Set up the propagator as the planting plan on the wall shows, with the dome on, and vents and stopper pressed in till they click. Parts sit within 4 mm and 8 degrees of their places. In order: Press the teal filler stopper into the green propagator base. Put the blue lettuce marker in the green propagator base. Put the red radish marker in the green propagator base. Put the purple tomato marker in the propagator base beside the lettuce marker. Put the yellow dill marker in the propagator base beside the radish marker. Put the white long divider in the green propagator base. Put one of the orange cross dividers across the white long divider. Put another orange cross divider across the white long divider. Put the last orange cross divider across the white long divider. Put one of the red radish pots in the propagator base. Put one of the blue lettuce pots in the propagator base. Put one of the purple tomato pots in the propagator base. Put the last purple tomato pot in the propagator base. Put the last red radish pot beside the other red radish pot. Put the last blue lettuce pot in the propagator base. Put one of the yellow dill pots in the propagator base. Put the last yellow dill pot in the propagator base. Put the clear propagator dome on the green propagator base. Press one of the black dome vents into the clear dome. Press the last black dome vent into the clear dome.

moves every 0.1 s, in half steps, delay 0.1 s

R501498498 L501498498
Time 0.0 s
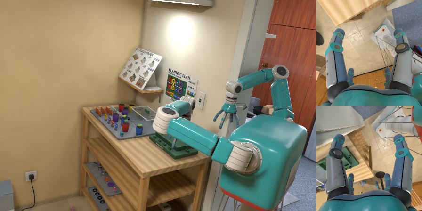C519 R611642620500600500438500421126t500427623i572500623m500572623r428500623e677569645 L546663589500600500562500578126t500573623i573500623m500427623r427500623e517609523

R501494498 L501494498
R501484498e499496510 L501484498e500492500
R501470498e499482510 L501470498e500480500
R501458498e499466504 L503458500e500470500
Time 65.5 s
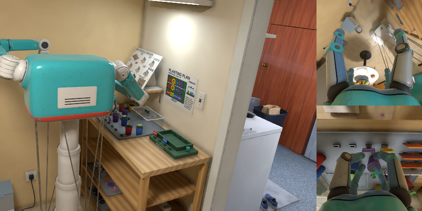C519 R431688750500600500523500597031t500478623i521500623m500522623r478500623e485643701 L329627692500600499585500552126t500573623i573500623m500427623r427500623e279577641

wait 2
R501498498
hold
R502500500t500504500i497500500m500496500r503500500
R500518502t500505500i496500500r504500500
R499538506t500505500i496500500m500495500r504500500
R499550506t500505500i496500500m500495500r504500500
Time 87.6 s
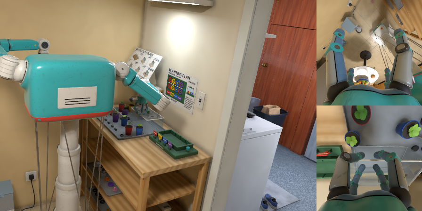C519 R487678730500600503522497598031t500477623i523500623m500522623r477500623e518634663 L329627692500600500585500552126t500573623i573500623m500427623r427500623e279577641

R433498582498500500500e467490602
R433498582498500500500e455494599
R433500583e441504590
R433502582e431508584
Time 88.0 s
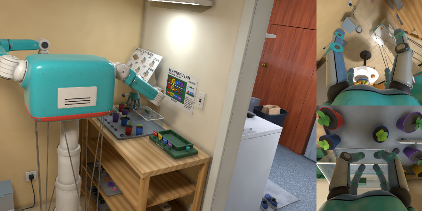C519 R474678746500600501522499597031t500477623i523500623m500522623r477500623e509634685 L329627692500600500585500552126t500573623i573500623m500427623r427500623e279577641

R439506572498500500500e432508569
R453516554
R472518531
R488510511
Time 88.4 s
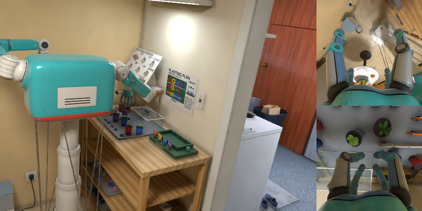C519 R459681764500600499523501597031t500477623i523500623m500522623r477500623e495635701 L329627692500600500585500552126t500573623i573500623m500427623r427500623e279577641

hold
hold
hold
hold
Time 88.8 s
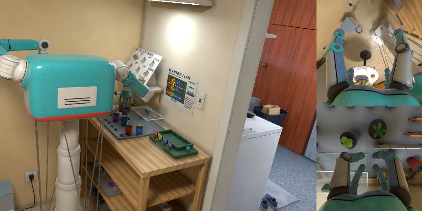C519 R458682765500600500523500597031t500477623i523500623m500522623r477500623e493636702 L329627692500600499585500552126t500573623i573500623m500427623r427500623e279577641

hold
R503498497
hold
hold
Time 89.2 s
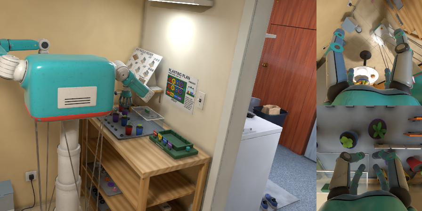C519 R458682765500600500523500597031t500477623i523500623m500522623r477500623e493636702 L329627692500600499585500552126t500573623i573500623m500427623r427500623e279577641

R502496500
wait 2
B508500500
B522500500
B535500500
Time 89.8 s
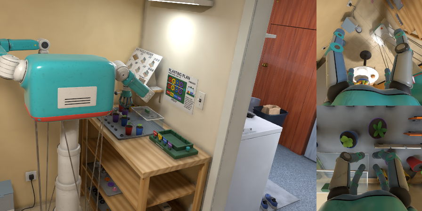C519 R458682766500600500523500597031t500477623i523500623m500522623r477500623e493636703 L329626692500600500585500552126t500573623i573500623m500427623r427500623e278577642

B546500500
R497500505500500500500 B552500500
B551500500
B545500500
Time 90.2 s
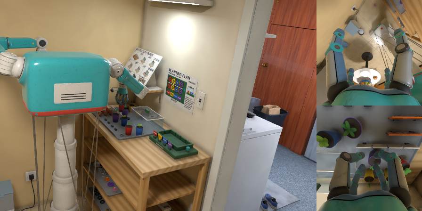C519 R447682783500600500523500597031t500477623i523500623m500522623r477500623e483636719 L318627709500600499585500552126t500573623i573500623m500427623r427500623e268577658

B533500500
B518500500
hold
hold
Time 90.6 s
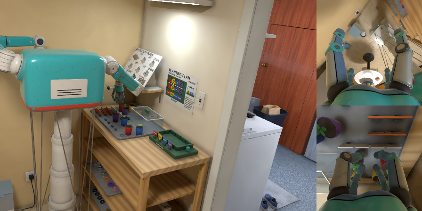C519 R440683795500600500523500597031t500477623i523500623m500522623r477500623e476636730 L311627722500600499585500552126t500573623i573500623m500427623r427500623e261577670

hold
hold
hold
hold
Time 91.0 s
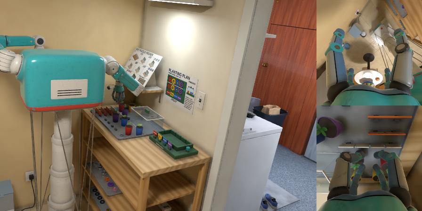C519 R440682795500600500523500597031t500477623i523500623m500522623r477500623e476636731 L311627722500600499585500552126t500573623i573500623m500427623r427500623e261577670

hold
hold
hold
R499514502
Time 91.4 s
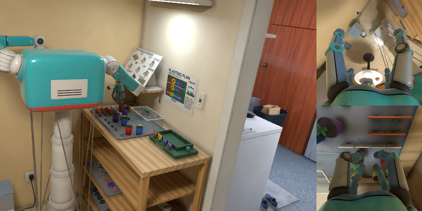C519 R440682794500600500523500597031t500477623i523500623m500522623r477500623e476636731 L311627721500600500585500552126t500573623i573500623m500427623r427500623e261577670

R498530500
R496542501
R497544503
R497528503500498500500
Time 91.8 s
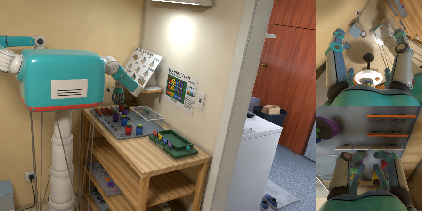C519 R440688795500600500523500597031t500477623i523500623m500522623r477500623e474638731 L311627721500600499585500552126t500573623i573500623m500427623r427500623e261577670

hold
hold
hold
hold
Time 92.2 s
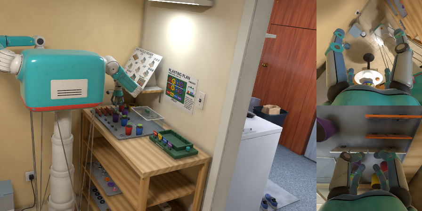C519 R439692796500600500522500598031t500477623i523500623m500522623r477500623e472639731 L311627721500600499585500552126t500573623i573500623m500427623r427500623e261577670

R503516497500502500500t500503500i496500500m500497500r504500500
R505534495t500504500i495500500m500496500r505500500
R503546495t500504500m500496500r505500500
R503548497502502500500t500504500i495500500m500496500r505500500
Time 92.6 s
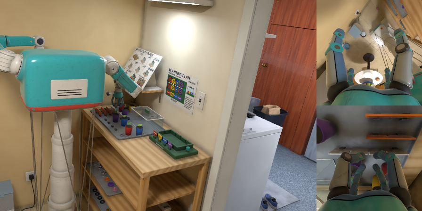C519 R440696795500600500523500597027t500480623i521500623m500520623r480500623e472640730 L311627721500600499585500552126t500573623i573500623m500427623r427500623e261577670

R501542498t500504500i495500500m500496500r505500500
R501530498t500504500i495500500m500496500r505500500
R500516498t500504500i495500500m500496500r506500500
Rt500504500i495500500m500495500r506500500
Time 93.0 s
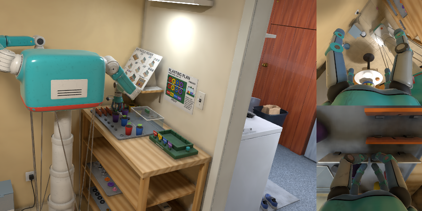C519 R440705795500600500524500597018t500484623i515500623m500516623r485500623e470643729 L311627721500600499585500552126t500573623i573500623m500427623r427500623e261577670

Rt500504500i495500500m500495500r506500500
Rt500504500i495500500m500495500r506500499
Rt500504500i498500499m500495500r501500499
Rt500499500i499500499m500495500
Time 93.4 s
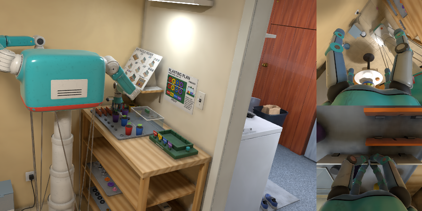C519 R440706795500600500524500597009t500489623i511500624m500511623r490500624e469643729 L311627721500600499585500552126t500573623i573500623m500427623r427500623e261577670

R502492500t500504497i491500495m500493496r510500495
R502472500t500513492i479500488m500482488r522500487
R503448497t500520486i470500478m500473478r530500478
R514428482t500521486i469500476m500472477r530500476
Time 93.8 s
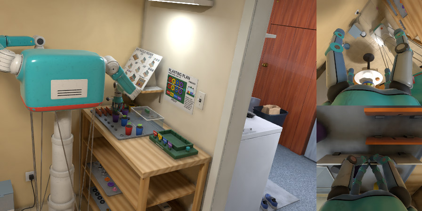C519 R440705795500600500524500597006t500489623i510500623m500509623r491500623e470642729 L311627721500600499585500552126t500573623i573500623m500427623r427500623e261577670

R529418466t500519487i470500477m500473478r529500477
R545426446
R556438431498500500500
R562450422
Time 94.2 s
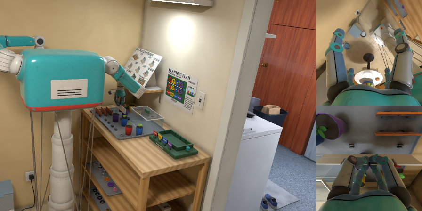C519 R446689788500600501524499597003t500491622i509500623m500508622r493500623e481638724 L311627721500600499585500552126t500573623i573500623m500427623r427500623e261577670

R563458419
R565464419
R565468419
R567470416
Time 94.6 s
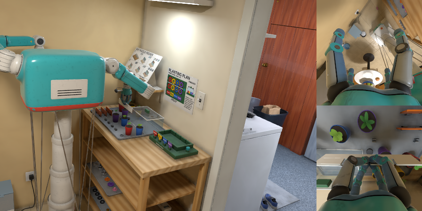C519 R459679771500600500523500597003t500492622i508500623m500508622r493500623e496632708 L311627721500600499585500552126t500573623i573500623m500427623r427500623e261577670

R567474416
R568478416
R569478418
R571480419498498499500
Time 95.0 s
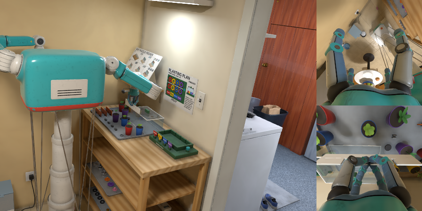C519 R473674753500600500523500597003t500492622i508500623m500508622r493500623e506625687 L311627721500600499585500552126t500573623i573500623m500427623r427500623e261577670

R573484419
R574486421
R577486424e492480403
R579488426e476502409
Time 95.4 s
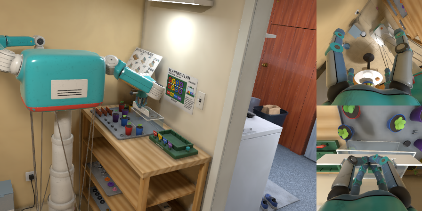C519 R489671736500600499522501598003t500492622i508500623m500508622r493500623e508618665 L311627721500600499585500552126t500573623i573500623m500427623r427500623e261577670

R579492426e466518418
R579496428e465518430
R582498429e468512442
R585504433498498499500e471510454
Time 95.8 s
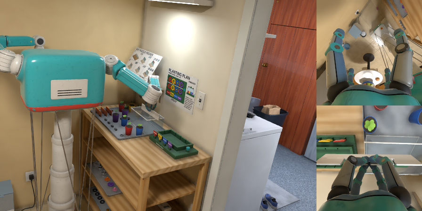C519 R507670720500600500522500598003t500492622i508500623m500508622r493500623e502620647 L311627721500600499585500552126t500573623i573500623m500427623r427500623e261577670

R585508433e473514465
R585516435e476518475
R584522439e484512483
R583530443e487518497
